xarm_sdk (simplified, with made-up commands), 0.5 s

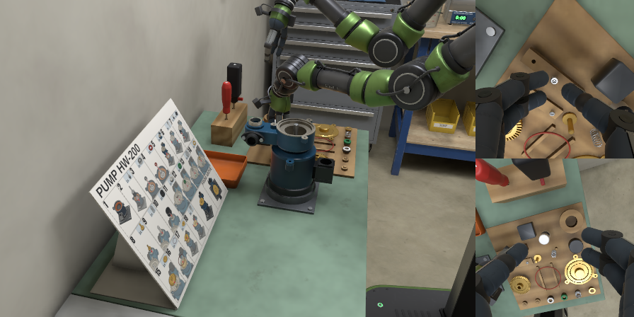R 581 -379 264, 17 -5 -98, -34 -94 -1, 54, tips 0 -37 146, 12 35 147, -12 35 147. L 557 -206 69, 3 4 -100, 41 -91 -2, 13, tips 0 16 146, 12 -15 147, -12 -15 147. Base. Camera 590 1042 740, 5 -85 -52, -100 -7 2
right.set_servo_cartesian([581.2, -379.5, 263.5, -179.5, -10.1, -20.0])
right.set_gripper_position(366)
right.move_thumb(0.0, -36.5, 146.0)
right.move_index(11.5, 35.0, 146.8)
right.move_middle(-11.5, 34.7, 146.7)
left.set_servo_cartesian([556.7, -205.6, 69.2, -178.7, -2.6, 24.2])
left.set_gripper_position(91)
left.move_thumb(0.0, 15.7, 145.6)
left.move_index(11.5, -14.6, 146.7)
left.move_middle(-11.5, -15.3, 146.8)
base.move(0.0, 0.0, 0.0)

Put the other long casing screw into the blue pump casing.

right.set_servo_cartesian([581.2, -379.9, 263.3, -179.5, -10.1, -20.0])
right.set_gripper_position(368)
right.move_thumb(0.0, -36.6, 145.9)
right.move_index(11.5, 35.4, 146.7)
right.move_middle(-11.5, 35.4, 146.5)
left.set_servo_cartesian([557.1, -205.8, 50.6, -178.5, -2.5, 24.2])
left.set_gripper_position(93)
left.move_thumb(0.0, 15.9, 145.6)
left.move_index(11.5, -14.9, 146.8)
left.move_middle(-11.5, -15.4, 146.5)
base.move(-0.1, 0.0, 0.0)
